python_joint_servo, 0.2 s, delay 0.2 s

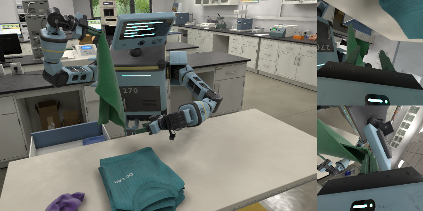R joints 122 25 -25 83 148 -104 37, 338 -144 1395, -56 72 -40, -62 -4 79, 3. L joints 93 33 -68 79 134 -78 -79, 505 60 967, -39 -83 -40, 90 -43 -1, 56. Torso joints 409. Base. Camera 1576 210 1516, -93 -6 -37, -5 100 -3
right.servo_j([2.127, 0.439, -0.439, 1.451, 2.583, -1.819, 0.653])
right.gripper.move(0.003)
left.servo_j([1.629, 0.584, -1.187, 1.381, 2.339, -1.355, -1.374])
left.gripper.move(0.056)
torso.move(0.409)
base.move(0.000, 0.000, 0.000)

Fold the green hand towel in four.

right.servo_j([2.126, 0.439, -0.437, 1.451, 2.584, -1.819, 0.651])
right.gripper.move(0.002)
